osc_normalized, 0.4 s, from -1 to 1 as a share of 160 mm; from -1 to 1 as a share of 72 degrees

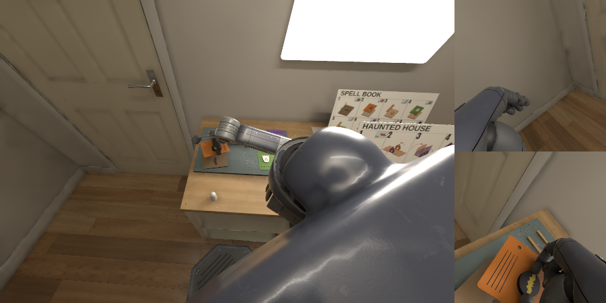R 462 -309 76, -1 3 -100, 92 -39 -2, 17, tips 17 24 107, 17 68 108, 6 45 63, -10 42 56, -22 41 51. L 310 393 299, 35 -11 -93, -84 -48 -25, 96, tips 15 12 123, 21 -106 124, 4 -106 125, -13 -107 122, -28 -104 102. Base. Head -41 52. Camera 88 -50 627, 47 -41 -79, -66 -75 0

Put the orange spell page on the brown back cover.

[-0.070, 0.037, -0.023, 0.000, 0.003, -0.100, 0.97, 0.000, 0.000, 0.000, 0.000, 0.000, 0.000, 0.000, 0.000, 0.000, 0.000, 0.000, 0.000, 0.000, 0.000, 0.000, 0.000, 0.002, -0.001, 0.000, 0.000, 0.000, -1.00, 0.000, 0.000, 0.000, 0.000, 0.000, 0.000, 0.000, 0.000, 0.000, 0.000, 0.000, 0.000, 0.000, 0.000, 0.000, 0.000, 0.000, 0.000, 0.000, 0.000]
